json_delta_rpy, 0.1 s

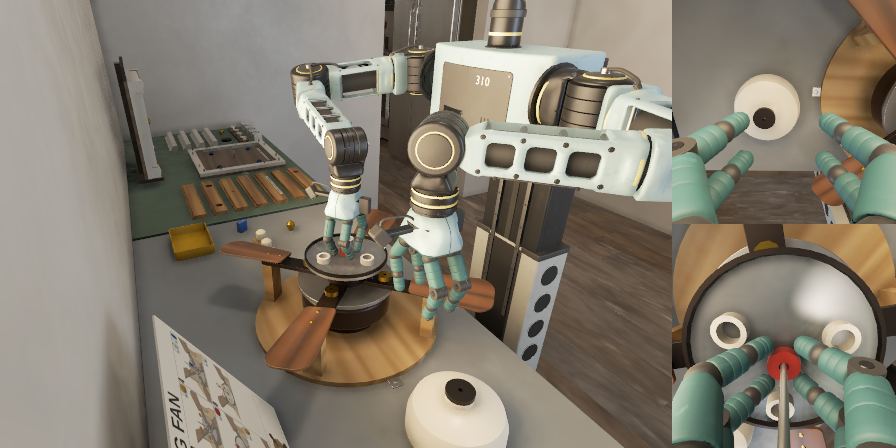R 391 -17 172, 0 0 -100, -82 -57 0, 15, tips 19 -16 131, 19 16 131, -19 16 131, -19 -16 131. L 416 282 260, 0 0 -100, -1 -100 0, 55, tips 19 36 131, 19 -35 131, -19 -35 131, -19 36 130. Base. Camera 746 686 631, -38 -80 -46, -90 43 -1

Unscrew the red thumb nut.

{"right": {"rotation": {"roll": 0.0, "pitch": 0.0, "yaw": -11.9}}}
